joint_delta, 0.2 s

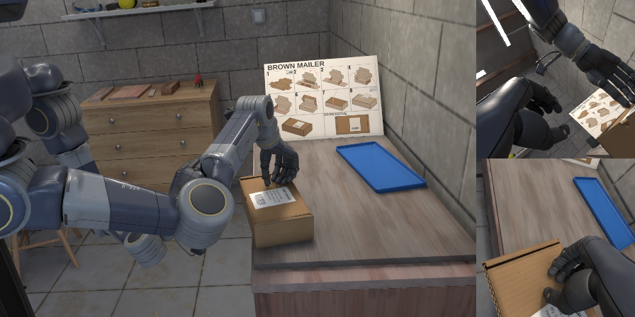R joints -1 74 -61 58 55 -75 22, 584 93 918, -17 2 -98, 84 53 -14, 15, tips 15 31 124, 21 62 125, 4 59 124, -13 62 121, -28 65 109. L joints -32 15 -34 87 -104 -105 62, 429 71 958, 60 74 -30, -35 -9 -93, 25, tips 20 -36 125, 21 -71 126, 4 -80 125, -13 -81 122, -28 -82 109. Torso joints 527. Base. Camera 326 -771 1390, 18 89 -41, 97 -24 -9

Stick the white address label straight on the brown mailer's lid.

R497514494455521519470501t500500500i500500500m499504501r500501500l500500500 L500500500499501500501499t500500500i500500500m500500500r500500500l500500500 B500500500
